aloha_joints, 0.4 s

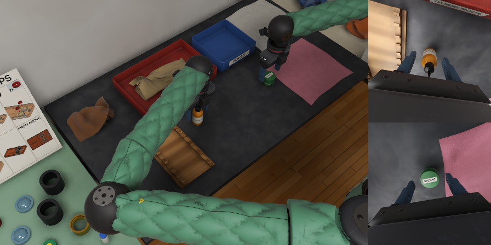R joints 86 49 -96 117 83 -83 67, 681 -184 52, 0 1 -100, 2 -100 -1, 78. L joints 79 45 -87 112 80 -89 68, 707 149 52, 0 1 -100, 1 -100 -1, 66. Torso joints 670. Base. Camera 106 683 1091, 46 -37 -81, -62 -78 0
[1.381, 0.779, -1.518, 1.963, 1.405, -1.549, 1.191, 0.60, 1.496, 0.863, -1.667, 2.037, 1.449, -1.445, 1.162, 0.71, 0.670, 0.000, 0.000, 0.000]

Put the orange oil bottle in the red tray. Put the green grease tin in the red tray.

[1.362, 0.783, -1.529, 1.972, 1.385, -1.533, 1.199, 0.60, 1.468, 0.861, -1.699, 2.029, 1.408, -1.405, 1.182, 0.71, 0.672, 0.000, 0.000, 0.000]
